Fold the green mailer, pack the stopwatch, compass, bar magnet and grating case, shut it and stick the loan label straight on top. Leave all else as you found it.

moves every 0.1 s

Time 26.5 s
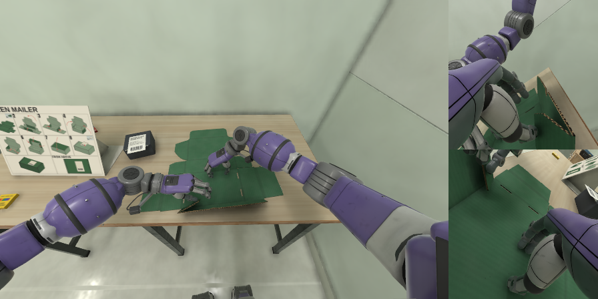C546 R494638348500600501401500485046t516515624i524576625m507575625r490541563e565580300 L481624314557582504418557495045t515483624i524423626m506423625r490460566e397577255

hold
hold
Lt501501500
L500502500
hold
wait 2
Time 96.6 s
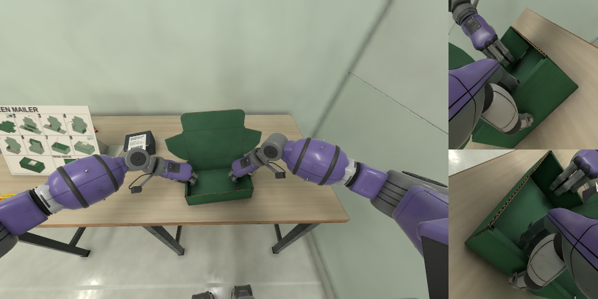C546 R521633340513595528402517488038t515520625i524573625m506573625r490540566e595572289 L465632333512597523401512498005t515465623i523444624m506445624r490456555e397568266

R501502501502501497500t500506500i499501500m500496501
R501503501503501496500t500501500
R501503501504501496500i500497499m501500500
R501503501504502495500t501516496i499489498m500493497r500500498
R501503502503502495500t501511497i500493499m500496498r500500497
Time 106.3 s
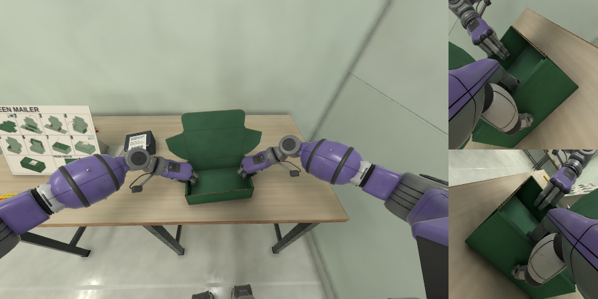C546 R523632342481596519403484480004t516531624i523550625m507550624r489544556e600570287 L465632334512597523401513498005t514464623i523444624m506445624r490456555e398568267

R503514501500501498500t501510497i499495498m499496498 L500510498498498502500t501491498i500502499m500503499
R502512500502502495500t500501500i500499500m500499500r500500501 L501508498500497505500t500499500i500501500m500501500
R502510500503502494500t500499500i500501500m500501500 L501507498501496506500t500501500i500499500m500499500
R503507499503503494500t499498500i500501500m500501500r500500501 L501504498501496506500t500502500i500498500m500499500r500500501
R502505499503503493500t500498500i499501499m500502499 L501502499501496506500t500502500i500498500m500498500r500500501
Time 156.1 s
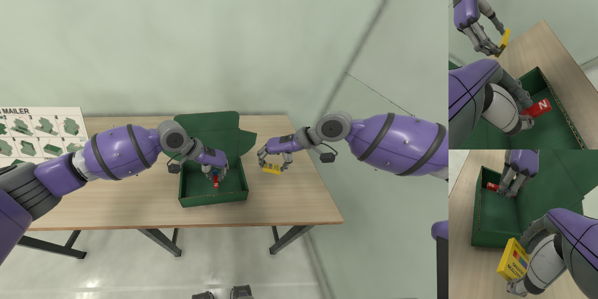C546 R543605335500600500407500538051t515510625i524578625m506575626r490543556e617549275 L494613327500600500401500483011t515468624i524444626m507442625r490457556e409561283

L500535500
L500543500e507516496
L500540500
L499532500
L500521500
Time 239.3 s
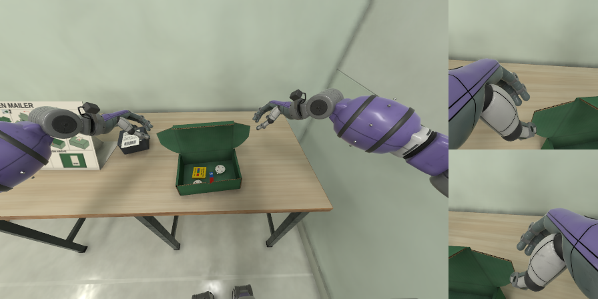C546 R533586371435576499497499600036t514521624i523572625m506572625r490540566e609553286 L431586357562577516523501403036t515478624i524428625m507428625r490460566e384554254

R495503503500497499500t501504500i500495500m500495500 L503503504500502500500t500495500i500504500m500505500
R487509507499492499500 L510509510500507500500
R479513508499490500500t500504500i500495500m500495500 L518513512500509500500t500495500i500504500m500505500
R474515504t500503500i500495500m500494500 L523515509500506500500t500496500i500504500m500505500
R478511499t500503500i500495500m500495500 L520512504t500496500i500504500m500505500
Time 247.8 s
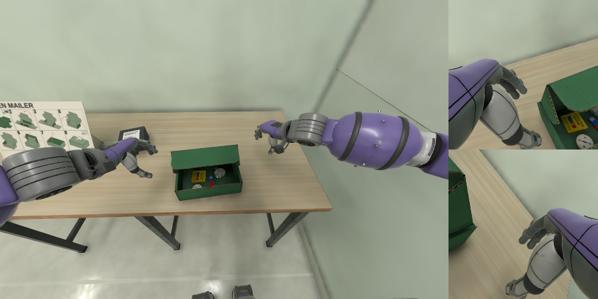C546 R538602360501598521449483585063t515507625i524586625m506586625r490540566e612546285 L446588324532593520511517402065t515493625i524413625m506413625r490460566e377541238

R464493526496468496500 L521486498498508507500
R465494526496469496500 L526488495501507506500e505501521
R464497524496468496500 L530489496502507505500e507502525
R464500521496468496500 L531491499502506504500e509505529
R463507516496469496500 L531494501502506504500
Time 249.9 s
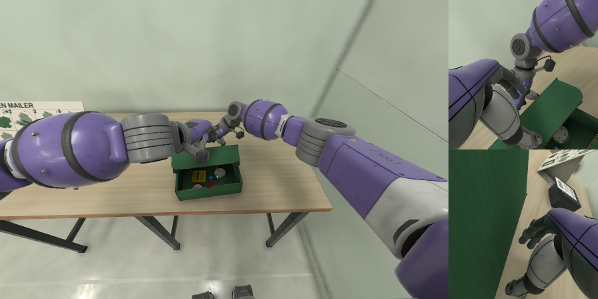C546 R489624370500600507400500497063t515507625i524586625m506586625r490540566e557558314 L489581331514597521475524406065t515493625i524413625m506413625r490460566e402548283

R502504489e512499499 L507507525501500500500
L504510511502500499500
R500500498 L502514496504500499500
L501516489505499498500e497512493
L501517489504499498500e497512493
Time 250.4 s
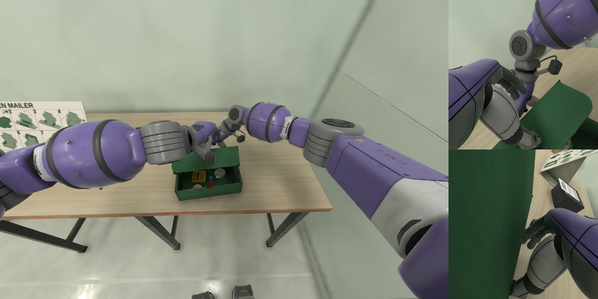C546 R489625366500600507400500497063t514507625i524586626m506586625r490540566e560557314 L491587337515596525475529407065t515493625i524413625m506413625r490460566e404553283

L501518491501500500500
Rt501501499 L502519492498500501500
L502520493497500501500
L501521494497500501500
L500520496499500500500
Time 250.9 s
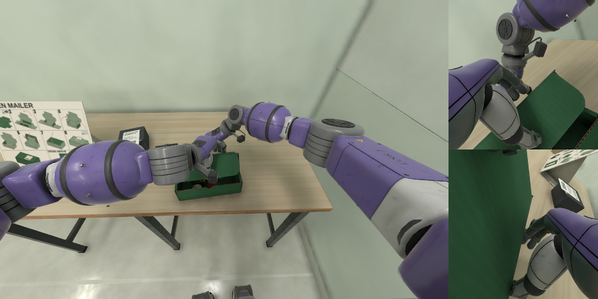C546 R489625366500600507400500497062t515509624i524586626m506586625r490540566e560557314 L492598333514596523475526407065t515493625i524413625m506413625r490460566e405558281

L500519499502500499500t499501500
Rt501499501 L499520502
L499519505500500500500t499499500
Rt502499501 L498519508e502504499
L498520508t499498500i500502501m500501500
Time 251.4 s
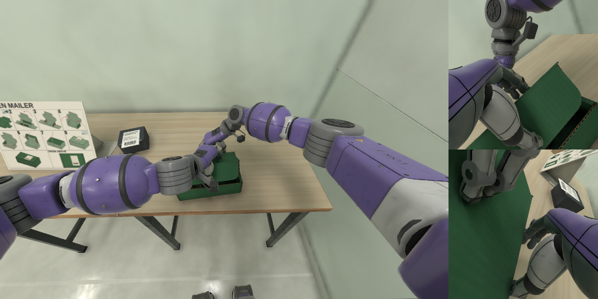C546 R489625366500600507400500497063t514508625i524586626m506586625r490540566e560557314 L492608334515596524475527407069t516496624i524412625m506413625r490460566e405563279

Rt502500500 L499518502504500499500t499493500i500504500m500503499
L499517495507500498500t499491500i500506500m500504499r500500497
Rt501502500i500498500m500498500 L499512495i500505500
Rt501507500i500496500m500496500r500500498 Lm500504500r500500497
Rt501510500i500495500m500495500r500500497 Lr500500497
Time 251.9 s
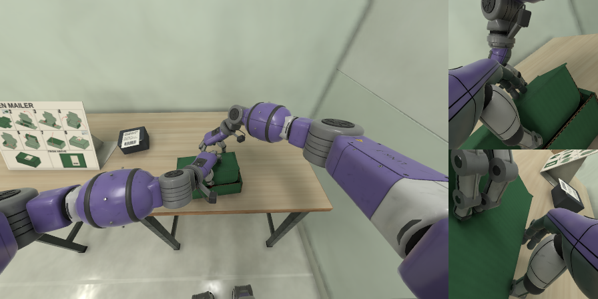C546 R489625366500600507400500497060t515509625i524584625m506584625r490540565e560557314 L492614334517594530476534409067t516494624i524412625m506413625r490460563e405569275

Rt501507500i500497500m500497500
Rt500501500i500501500m500501500r500500497 Lt499495500i499504500m500503500
Rt500497500r500500497 L499504499496500502500t500499500i500501500m500501500r500500501
Rt500496500i500502500r500501498 L499506497492500504500t500501500i500499500m500499500r500500502
Rt500496500m500502500r500501500 L499507497490500505500t500501500i500499500m500499500
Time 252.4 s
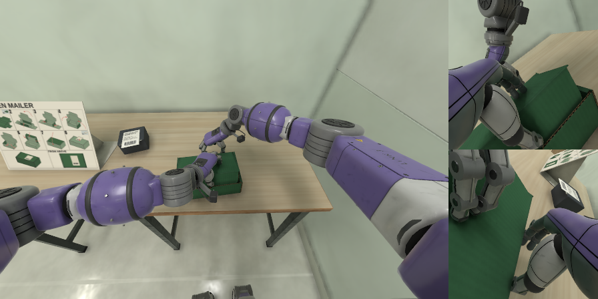C546 R489625366500600507400500497055t515513625i523583625m506583625r490541560e560557314 L492615333515595526475529407070t517496624i524411625m506411625r490460562e406568276

Ri500502500r500500502 L499506497490500505500t499501500i500499500m500499500
Rt500497500 L500505497490500505500t499502500i500498500m500498500
Rr500500502 L500505497490500505500t499505500i500494500m500495500
L500505497490500505500t499510500i499490500m499490500r500500502
Rr500500501 L500505497490501505500t499509500i499488500m499488501r500500503e507490512
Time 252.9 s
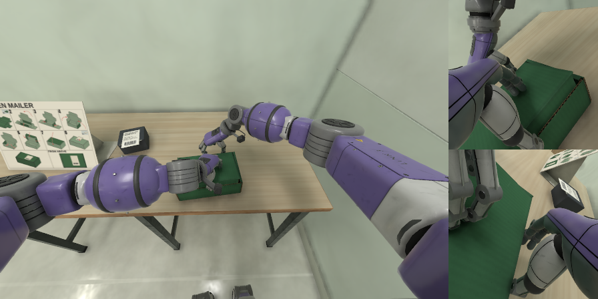C546 R489625366500600507400500497060t514510625i523585626m506585625r490541563e560557314 L492617330506599509474510404082t516502624i524404625m507405624r490460563e409564281

Rr500500501 L500505497491501505500i500494500m499489501
L501505498491500505500i500500501
L501504498490500505500r500500501
Rt501499500 L501504498490501504500
Rr500499501 Lm501501500
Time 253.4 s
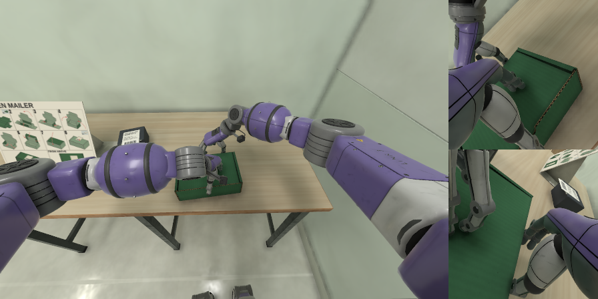C546 R489625366500600507400500497060t514510625i523585626m506585625r490541564e560557314 L492619328498600493472493404096t515507624i524399626m505393625r490460566e413561287

L500504498497500501500m502503501
Lm502504501
Lm502506502
R501497500t501506500i500494500m500494500 L500502498t500497500i500501500
R502483503t501510499i500492499m500492499r500501499 L497491498t500492500i500506499m501511501
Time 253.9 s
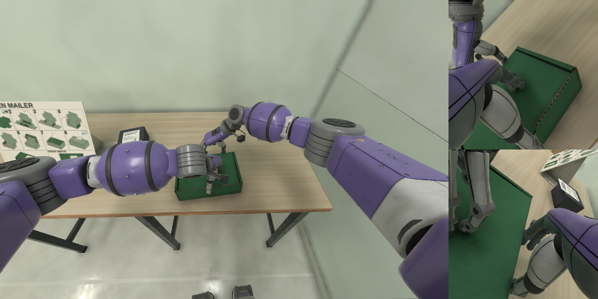C546 R490624366500600507400500497055t515512625i523582626m506582625r490540565e560557314 L491618328497600491473491404093t515505625i524400626m506394625r490460566e413560287

R505470505500501500500t501514499i500490499m500491499r500500497 L492479497499501500500t500488500i500510500m501514501
R515469500501503500500m500494499r500500497 L482475498501502499500t500489500i500510499m500512500
R527477493501504500500t500509499i500494500m500495500r500500497 L472480496502503499500t500489500i500511500m500512500e471483484
R527487491501504500500t499499501i500498501m500498501r500500504 L474488496503503499500t500487500i500511500m500512500e474487483
R514495495t499499501i500497501m500497501 L487495498t500488500i500512500m500512500
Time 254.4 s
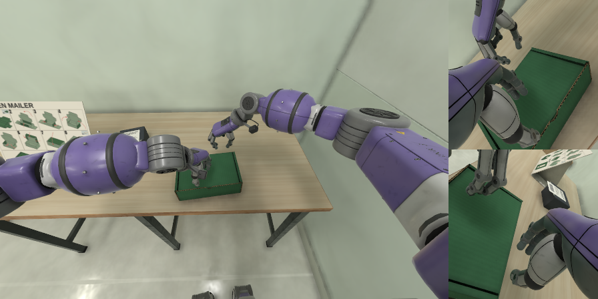C546 R500611365501600509400500502034t515524624i523572625m506573625r490540564e574550313 L481608326498600495469495405055t515486625i524418626m507416625r490460566e402554281

Ri500501500m500500501 Lt500490500i500512500m500512500
Rt500506499i500497499m500497499r500501500 Lt500492500i500507500m500512500
R503499499500501500500t500501500i500499500m501500500r500500501 L497499500t500498499i500502499m500502499
R514496495500502500500t501504499i500497500m500498499r500500499 L487496499501501500500t500501500i500503500m500502500
R526492492501503500500t500497501i500500501m500499501r500500501 L477493497503503499500t500501500i500501500m500501500
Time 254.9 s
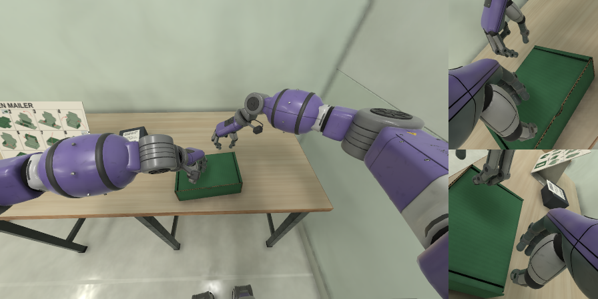C546 R502611364501600509400500504030t515526624i523570625m506571625r490540566e578550311 L478608326498600495468495405038t515479624i524427625m507426625r490460566e400553279

R535489489501505500500t500497500 L469491496504504499500t500495500i500503500m500505500r500500499
R532489488501505500500 L470491496503503499500t500497500m500502500r500501500
R518494493500503500500t500499500 L483494498t500497500i500502500m500501500r500501500
R506499498 L494499499t500501500r500500501
hold
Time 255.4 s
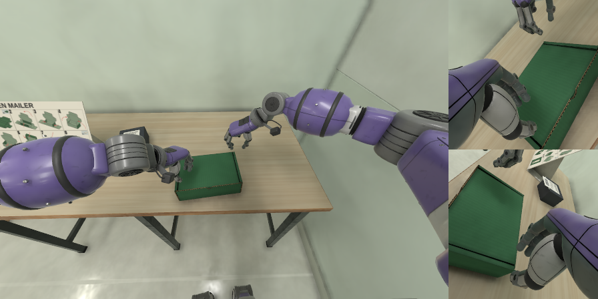C546 R515607360501599510401500510032t515523624i523571626m506570626r490541566e591547305 L467604325500600500464500407032t515477624i523430625m507429625r490460566e390549268

R500501500500500500500 L500500500500500500500
hold
L500500500
hold
hold
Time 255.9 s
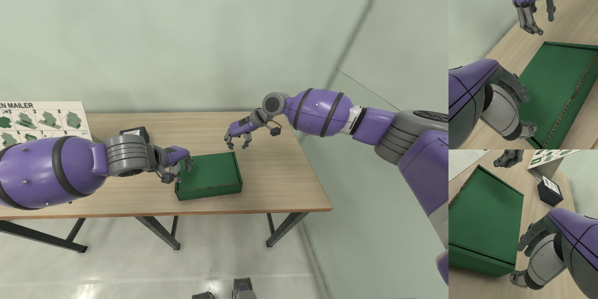C546 R515607360501599510401500510032t515523624i523571626m506570626r490541566e591547305 L467604325500600500464500407033t515477624i523430625m507429625r490460567e390549268

L500501500
L500501500
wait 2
B500501500
B500506500
B500515500
B500523500
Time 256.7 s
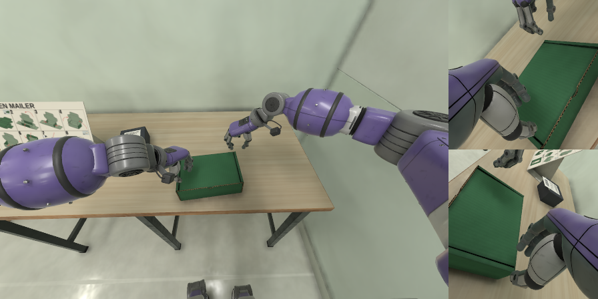C546 R514607360501599510401500510032t515523624i523571626m506570626r490541566e590547305 L466604325499600500464500407033t515477624i523430625m507429625r490460567e389549268

B500527500
B500526500
B500522500
B500515500
hold
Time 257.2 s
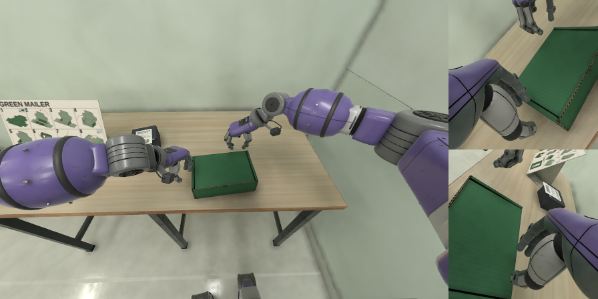C546 R515607360501599510401500510032t515523624i523571626m506570626r490541566e591547305 L467605325500600500464500407033t515477624i523430625m507429625r490460567e391549269

hold
hold
hold
hold
hold
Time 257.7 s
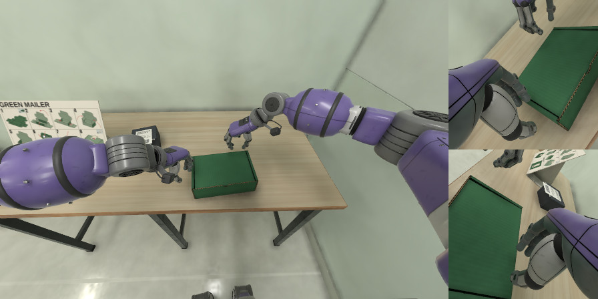C546 R515607360501599510401500510032t515523624i523571626m506570626r490541566e591547305 L467605325500600500464500407033t515477624i523430625m507429625r490460567e390549268

hold
hold
R502500500t500499500i500501500m500501500 L488502515503494500500
R503500500501500500500 L475504530506488500500t500495500i500502500m500502500r500500499
R504500500 L470504536506486500500t500498500i500501500m500501500
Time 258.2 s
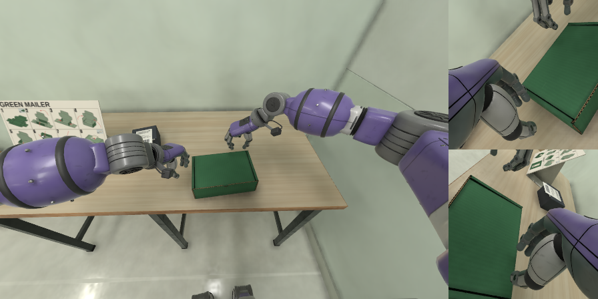C546 R515607360501599511401500510033t515523624i523571626m506571626r490541566e591547305 L463605329500600503470503405032t515477624i523430625m507429625r490460566e390550267

R505500500 L471503536507486500500t500496500i500502500m500502500
R505500500501500500500 L472504535507486500500t500501500i500499500m499500500
R505500499 L471504536507486500500m499500500e504503504
R504500499 L471505536507486501500m500499500e505503506
R504500500501500500500 L471505536507485501500t500501500e507506507
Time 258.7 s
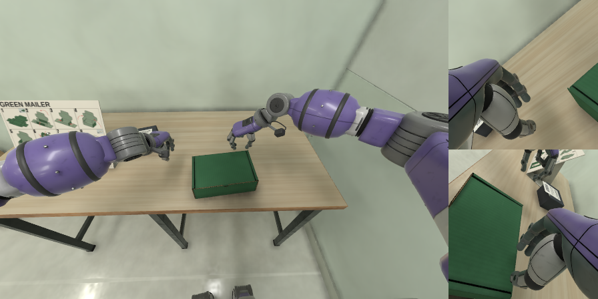C546 R518607360501599512401500510034t515522624i523572626m506571626r490541566e593547304 L445608352497599516499516401030t515475624i523431625m506431625r490460566e391552269

R504501500 L471505535507485500500e508508508
R505500500 L472504536507486500500
R505500500501500500500 L472504535507486501500
R504500500 L472504534508486501500
R504501500 L474506528509488501500
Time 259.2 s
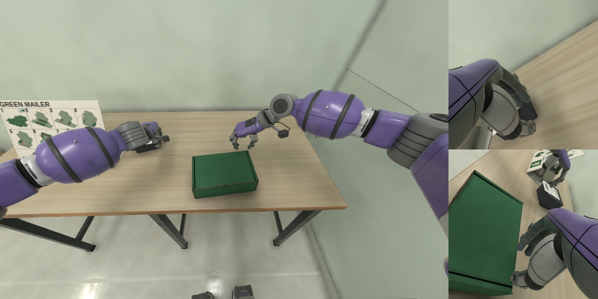C546 R520607360501599514401500510034t515522624i523572626m506571626r490541566e595547302 L429610371491596526525528407030t515476624i524430625m506430625r490460566e397556274

R504500500501500500500 L476507520510491502500
R504499499 L478507511512493503500
R504500499 L481508503514495504500e499512491
R505500500501500499500 L481511496515497505500
R505500500 L483512490516499505500
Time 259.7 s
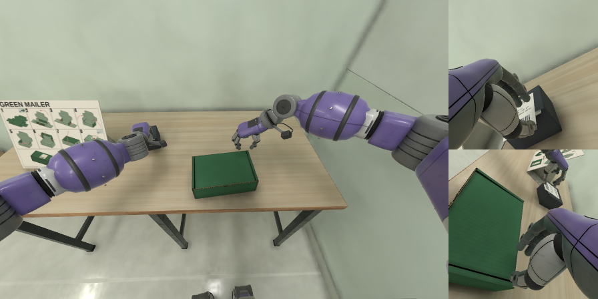C546 R523607360502599516401500510034t515522624i523572626m506571626r490541566e597547301 L417614377481587545533549420030t515476624i524430625m506430625r490460566e398563271

R504500500501500500500 L484512485516501506500
R504500499 L485512482517502507500
R504500499 L486512482517502507500
R504500500501500500500 L486512483516501506500
L492508489510501503500
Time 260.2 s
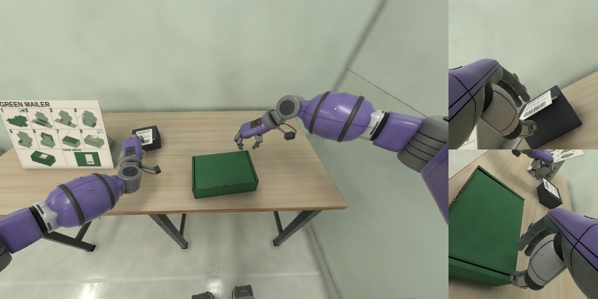C546 R525607360502599517401500510034t515522624i523572626m506571626r490541566e599547300 L408619369473567570524575438030t515476624i524430625m506430625r490460566e397572260

hold
hold
R500500500
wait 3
L500499500
hold
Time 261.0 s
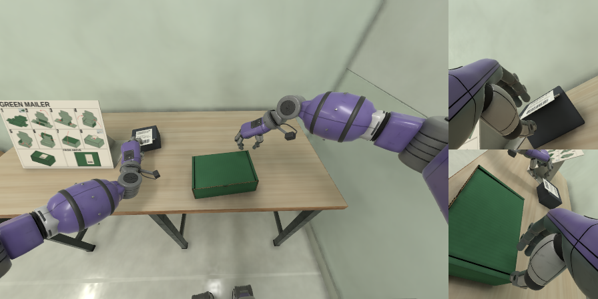C546 R525607360502598517401500510034t515522624i523572626m506571626r490541566e599547299 L408620368473564572523576440030t515476624i524430625m506430625r490460566e397573259

hold
hold
L498502509500501500500
L497504518
L496504521500501500500e510500516
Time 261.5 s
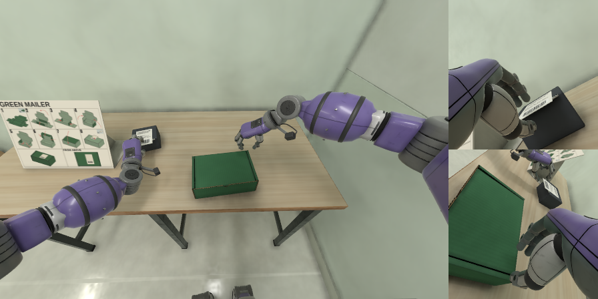C546 R525607360502598517401500510034t515522624i523572626m506571626r490541566e599547299 L407621373474564572523576440030t515476624i524430625m506430625r490460566e399574261

L496503518
L495501516
L496501513
L497500508
hold
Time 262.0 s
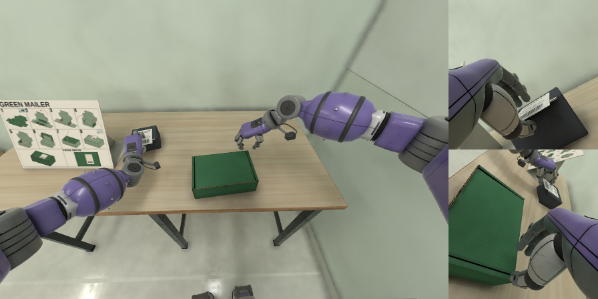C546 R525607360502598517401500510034t515522624i523572626m506571626r490541566e599547299 L405621380474564572522577440030t515476624i524430625m506430625r490460566e403574267

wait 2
Lt500495500i500504500m500505500
hold
Lt500495500i500505500m500505500
Lt500496500i500505500m500505500
Lt500496500i500505500m500505500
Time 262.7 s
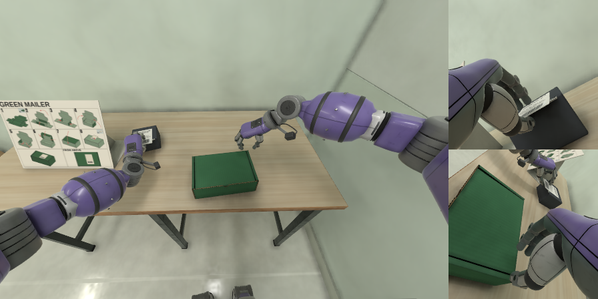C546 R525607360502598517401500510034t515522624i523572626m506571626r490541566e599547299 L405621379474564572522576440017t515469624i524437625m506437625r490460566e403574267

Lt500496500i500505500m500505500
Lt500496500i500505500m500505500
Lt500496500i500505500m500505500
Lt500496500i500505500m500505500
Lt500496500i500505500m500505500
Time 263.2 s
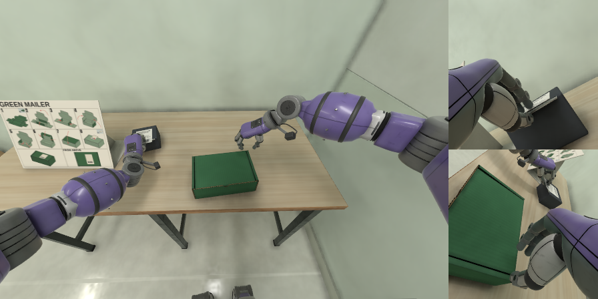C546 R525607360502598517401500510034t515522624i523572626m506571626r490541566e599547299 L405621379474564572522576440004t515463624i524444626m506445625r490460566e403574267

Lt500495500i500505500m500505500
Lt500495500i500505500m500501500
Lt500498499i500502499m500502499
Lt500493497i499504498m500504497
Lt501489496i498506497m499507497r500500497
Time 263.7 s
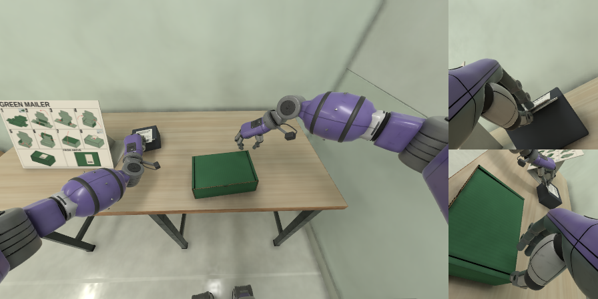C546 R525607360502598517401500510034t515522624i523572626m506571626r490541566e599547299 L405621379474564572522577440001t515462625i524446626m507446626r490460566e403574267

Lt501486495i498507497m499508496
Lt501488496r500500497
Li498508497r500500497
L500502500
Lr500500497
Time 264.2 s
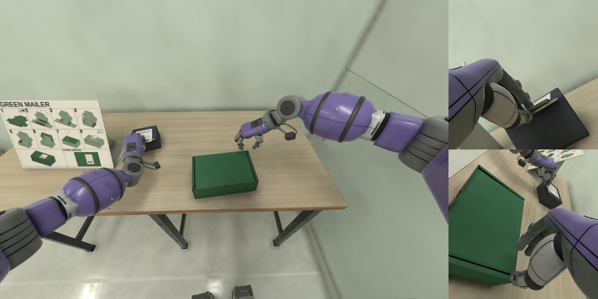C546 R525607360502598517401500510034t515522624i523572626m506571626r490541566e599547300 L405621380474564572522577440000t515460624i524447626m506446626r490460561e403574267

Lr500499497
hold
hold
Lr500499498
hold
hold
Lr500499499
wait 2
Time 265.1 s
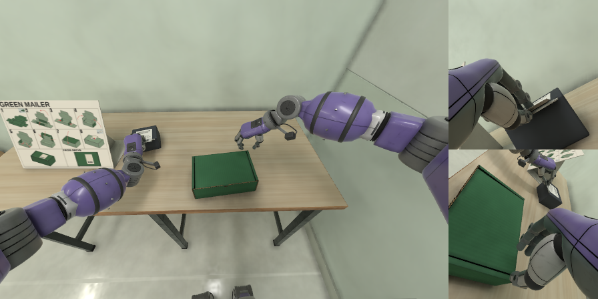C546 R525607360502598517401500510034t515522624i523572626m506571626r490541566e599547300 L405621380474564572522577440000t515460624i524447626m506446626r490457556e403574267

L500494500
L500485500
L501479499
L501475498
L501466499500501500500e486483496
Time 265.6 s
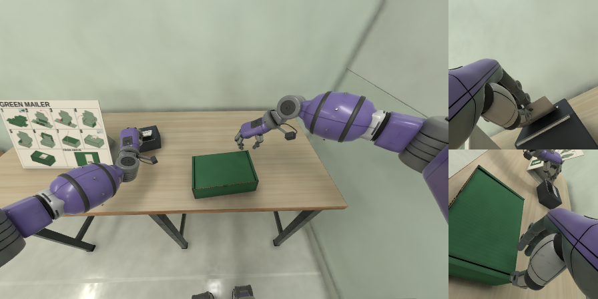C546 R525607360502598517401500510034t515522624i523572626m506571626r490541566e599547300 L405613379474564572522576440000t515459624i524448625m506448625r490457556e399570266

L504461499e485479496
L514466495498502500500
L526476490496504500500
L534485487496505499500
L540491485495506499500
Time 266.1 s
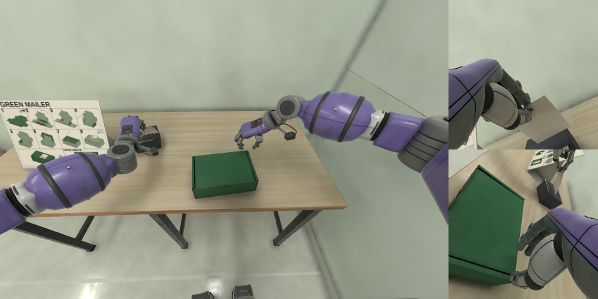C546 R525607360502598517401500510034t515522624i523572626m506571626r490541566e599547300 L417597375479568570519573434000t515459624i524448625m506448625r490457556e393563263

L544494484495506499500e499496503
L545494484495507498500
L543495484494507498500
L544495483494506499500
L544496483495505499500e508502510
